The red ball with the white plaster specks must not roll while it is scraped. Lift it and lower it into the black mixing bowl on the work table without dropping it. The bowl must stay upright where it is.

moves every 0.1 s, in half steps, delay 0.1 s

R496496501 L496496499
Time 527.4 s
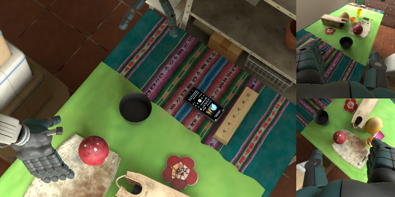C569 R444862346542591504510500400157t500404681i543593684m514593684r486593684l457593684e350841376 L520879466488552416401495510156t500597680i543407683m514407683r486407683l457407683e448828544

R496502501 L496502501
R496516501e508514498 L496514501e508516486
R496536499e508532498 L496530501e508534488
R496546499e506542499 L496544499e508544486
R498546498e506540501 L496546499e509542482
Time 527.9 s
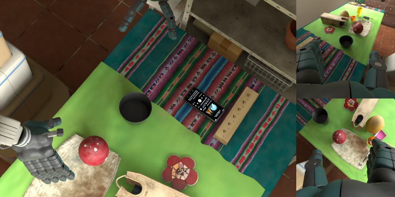C569 R444868346542591504510500400157t500404681i543593684m514593684r486593684l457593684e350845376 L520885466488553416401495510156t500597680i543407683m514407683r486407683l457407683e448832543

R498542500e506538501 L496542499e509540484
R496534501e510536498 L496530501e508538490
R496518501e511526494 L496516501e507530495
L496502501
hold
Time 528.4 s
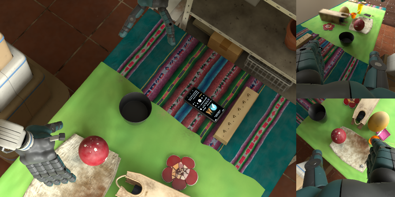C569 R444877346542591504510500400157t500404681i543593684m514593684r486593684l457593684e350856376 L520894466488552416401495510156t500597680i543407683m514407683r486407683l457407683e448843543

hold
hold
hold
L488502480502502500500
L477510456504502497500
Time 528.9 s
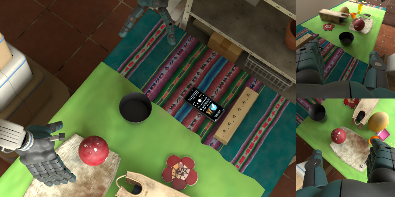C569 R444877346542591504510500400157t500404681i543593684m514593684r486593684l457593684e350856376 L520894466488553416401495511156t500597680i543407683m514407683r486407683l457407683e448843544

L466516429506504497500
L457520415509506496500
L455518405509506494500
L453516403509506494500
L453514403511508492500
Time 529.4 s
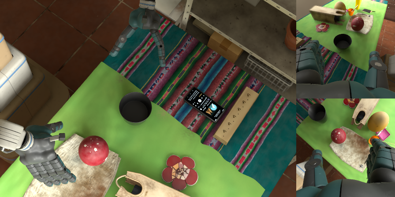C569 R444877345542591504510500400157t500404681i543593684m514593684r486593684l457593684e350857376 L510900445486558420401497515156t500597680i543407683m514407683r486407683l457407683e444850535

L452510401510508490500
L450508402510508490500
L450506402511508492500
L450502402510508490500
L451502404510508490500
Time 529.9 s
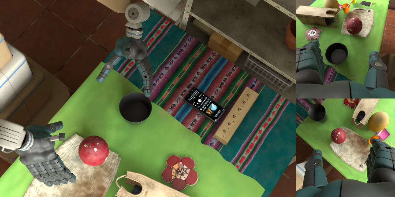C569 R444877346542591504510500400157t500404681i543593684m514593684r486593684l457593684e350857376 L498904418486567427403503522156t500597680i543407683m514407683r486407683l457407683e439858516

L450502402508508490500
L450500402508508488500
L449498404508508488500
L449496404508506488500
L449496404508506488500
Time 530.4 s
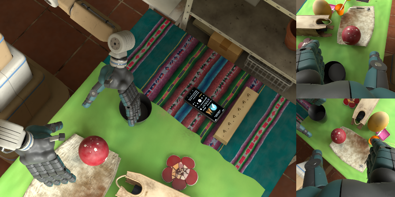C569 R444877345542591504510500400157t500404681i543593684m514593684r486593684l457593684e350857376 L485905391487574434405511530156t500597680i543407683m514407683r486407683l457407683e431860493

L447496404506506489500
L447496408506506489500
R498496502 L451496416504504489500
L463494436502502489500
L474496458500502492500
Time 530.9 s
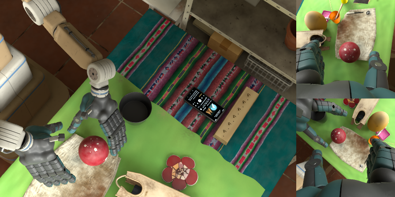C569 R444877345542591504510500400157t500404681i543593684m514593684r486593684l457593684e350857376 L472905366492579439408518536156t500597680i543407683m514407683r486407683l457407683e423856472

L486496482
hold
hold
hold
hold
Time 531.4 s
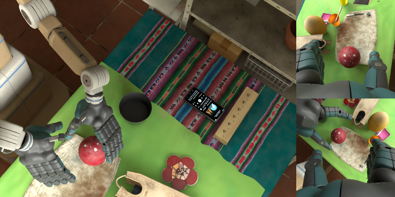C569 R444877345542591504510500400157t500404681i543593684m514593684r486593684l457593684e350857376 L469905362494579439409521536156t500597680i543407683m514407683r486407683l457407683e420854468

hold
L497496505
L497494507
hold
L499494504
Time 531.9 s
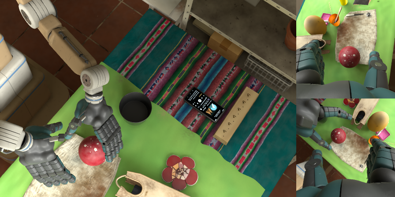C569 R444877345542591504510500400157t500404681i543593684m514593684r486593684l457593684e350857376 L469905362494579439409521536156t500597680i543407683m514407683r486407683l457407683e420855468

hold
hold
L495510497t500496500i500504500m500504500r500504500l500504500
L494528491t500490500i500510500m500510500r500510500l500510500
L495548485t500488500i500512500m500512500r500512500l500512500
L495558485t500489500i500511500m500511500r500511500l500511500
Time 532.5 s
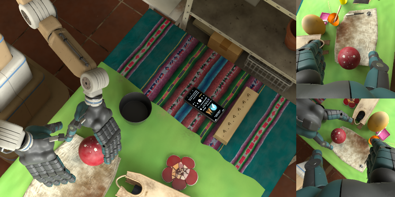C569 R444877345542591504510500400157t500404681i543593684m514593684r486593684l457593684e350857376 L469909361494579439409521536152t500591681i543413684m514413684r486413684l457413684e420854467

L495552493t500490499i500511500m500511500r500511500l500511500
L498538498t500490499i500511500m500511500r500511500l500511500
L498528502t500490500i500511500m500511500r500511500l500511500
L497520505t500489500i500511500m500511500r500511500l500511500
Lt500489500i500511500m500511500r500511500l500511500
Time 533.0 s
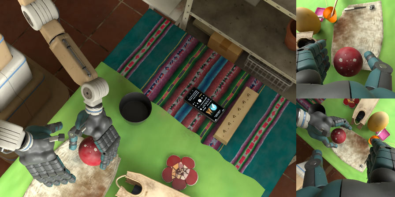C569 R444877345542591504510500400157t500404681i543593684m514593684r486593684l457593684e350857376 L468922358494579439409521536120t500576681i543430684m514430684r486430684l457430684e423850464

L499498504t500489500i500511500m500511500r500511500l500511500
Lt500489500i500511500m500511500r500511500l500511500
Lt500494500i500509500m500509500r500509500l500509500
Lt500497500i500499500m500499500r500499500l500499500
Lt500488501i500501500m500501500r500501500l500501500
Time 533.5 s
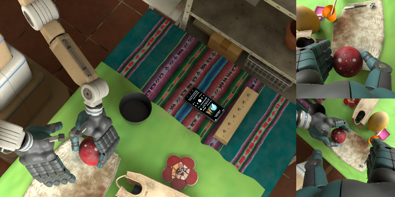C569 R444877345542591504510500400157t500404681i543593684m514593684r486593684l457593684e350857376 L469923358494579439409521536099t500568680i543442684m514442684r486442684l457442684e423850463

Lt500479500i500505500m500505500r500505500l500504500
Ll500506500
Lt500479499i500509499m500509499r500509499l500510499
Li500510499m500510499r500510499l500511499
L497492505
L497484505m500509500
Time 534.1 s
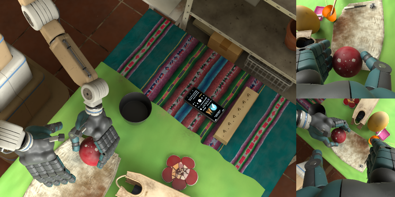C569 R444877345542591504510500400157t500404681i543593684m514593684r486593684l457593684e350857376 L468923358494579439409521536097t500565681i543441683m514442683r486442683l457441683e423850463

L497472505
L502452508500498500500
L505436517500492500500
L514422532500484500500
L521420547500476502500
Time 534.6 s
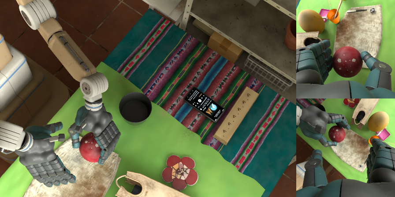C569 R444877345542591504510500400157t500404681i543593684m514593684r486593684l457593684e350857376 L470913360497579439408521532097t500565680i543442683m514442683r486442683l457442683e420853466

L532428559500472500500
L537444566502468500500
L540460570502466502500
L542468571502466502500
L543478575502466500500
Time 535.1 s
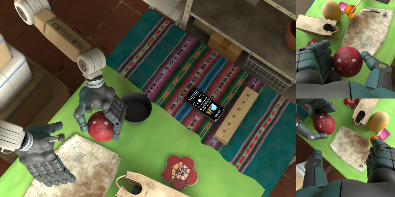C569 R444877345542591504510500400157t500404681i543593684m514593684r486593684l457593684e350857376 L479899377513580441402520505097t500565680i543442683m514442683r486442683l457442683e414861475

L544484579502466500500
L547492585502468500500
L547498585502470500500
L542504577502476500500
L535506564502482500500
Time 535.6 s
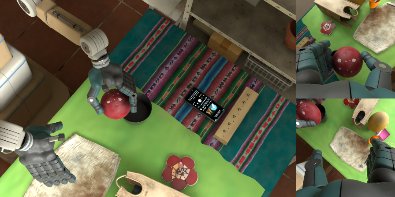C569 R444877345542591504510500400157t500404681i543593684m514593684r486593684l457593684e350857376 L492897398529580448405519476097t500565680i543442683m514442683r486442683l457442683e413866486

L526508548
L515506534
L505502517
hold
L498494500
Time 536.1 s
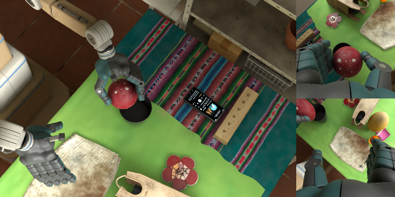C569 R444877345542591504510500400157t500404681i543593684m514593684r486593684l457593684e350857376 L497900407532581450406519471097t500565680i543442683m514442683r486442683l457442683e416867494

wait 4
L498494500
hold
hold
hold
L515496495
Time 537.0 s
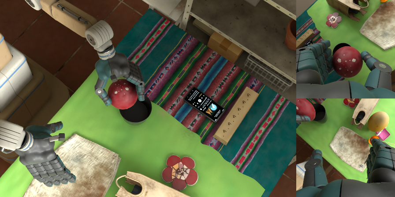C569 R444877345542591504510500400157t500404681i543593684m514593684r486593684l457593684e350857376 L497900407532581451406520471097t500565680i543442683m514442683r486442683l457442683e416867494

L534500487
L550510482
L550524482
L538540486
L521554494
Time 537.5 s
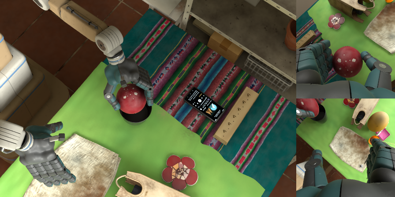C569 R444877345542591504510500400157t500404681i543593684m514593684r486593684l457593684e350857376 L507903403532581451406519471097t500565680i543442683m514442683r486442683l457442683e425863492

L506562499
L500560502
L496548503
L496534503
L494522501
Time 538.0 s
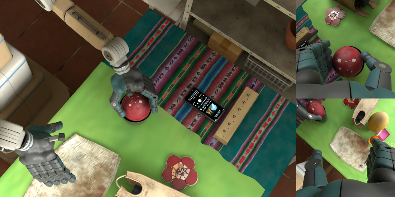C569 R444877345542591504510500400157t500404681i543593684m514593684r486593684l457593684e350857376 L511919401532581450406520471097t500565680i543442683m514442683r486442683l457442683e426862490

L496516501
L496508503
hold
hold
L496502503t500484500i500507500m500507500r500507500l500507500
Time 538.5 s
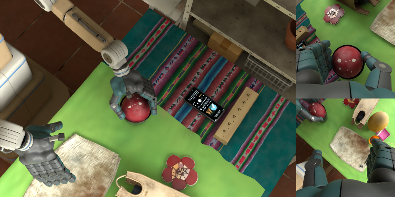C569 R444877345542591504510500400157t500404681i543593684m514593684r486593684l457593684e350857376 L510923401533580450406520471097t500565680i543442683m514442683r486442683l457442683e426861489

L497496505t500495500i500502500m500502500r500502500l500502500
L495480505t500501500i500499500m500499500r500499500l500499500
L493462507t500501500i500499500m500499500r500499500l500499500
L490436512t500502500i500498500m500498500r500498500l500498500
L484426523t500506500i500492500m500492500r500492500l500492500
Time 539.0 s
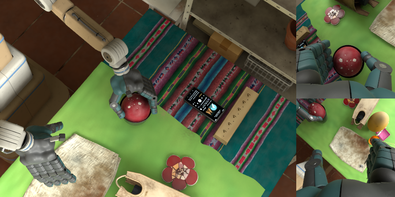C569 R444877345542591504510500400157t500404681i543593684m514593684r486593684l457593684e350857376 L510919401533581450406520471098t500566680i543441683m514441683r486441683l457441683e426862490

L476422535t500511500i500487500m500487500r500487500l500487500
L470426545t500516500i500485500m500485500r500485500l500485500
L467436549t500515500i500487500m500487500r500487500l500487500
L468450547t500520500i500483500m500483500r500483500l500483500
L475466538500500502500t500518500i500486501m500486501r500486501l500486501
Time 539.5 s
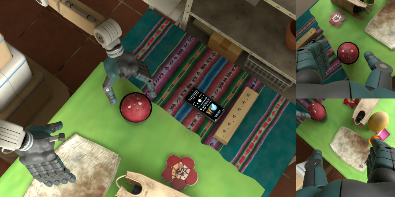C569 R444877345542591504510500400157t500404681i543593684m514593684r486593684l457593684e350857376 L504900411533580450407520470127t500579681i543426684m514426684r486426684l457426684e421866498

L481478526i500491501m500491501r500491501l500491501
L489490514i500495501m500495501r500495501l500495501
Li500494499m500494499r500494499l500494499
hold
hold
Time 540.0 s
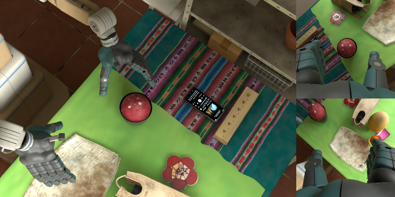C569 R444877345542591504510500400157t500404681i543593684m514593684r486593684l457593684e350856376 L500895417533581451407520470156t500597680i543410684m514410684r486410684l457410684e419868503

hold
hold
hold
hold
hold
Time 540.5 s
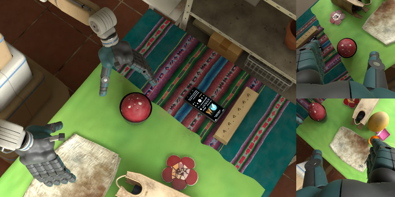C569 R444877345542591504510500400157t500404681i543593684m514593684r486593684l457593684e350857376 L500895417532581451406519470156t500597680i543407683m514407683r486407683l457407683e420868503

hold
hold
hold
hold
hold
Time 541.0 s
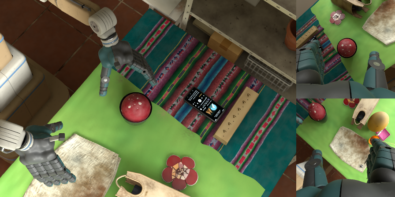C569 R444877345542591504510500400157t500404681i543593684m514593684r486593684l457593684e350857376 L500895417532581451406519470156t500597680i543407683m514407683r486407683l457407683e420868503

done
